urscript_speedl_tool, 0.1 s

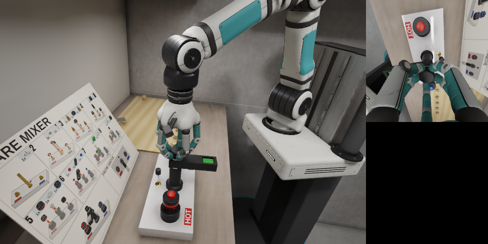R 5 344 463, 0 100 0, -40 0 92, 27, tips 0 -21 146, 19 -7 146, 13 17 146, -14 17 147, -21 -7 147. Base. Camera 501, 3 48 88, 100 -7 0

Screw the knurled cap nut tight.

speedl(in_tool([0.004, 0.002, -0.008, 0.00, 0.01, 1.95]), a=5)
rq_move(235)
set_thumb([0.000, 0.000, 0.000])
set_index([0.000, 0.000, 0.000])
set_middle([0.000, 0.000, 0.000])
set_ring([0.000, 0.000, 0.000])
set_little([0.000, 0.000, 0.000])
set_base([0.000, 0.000, 0.00])
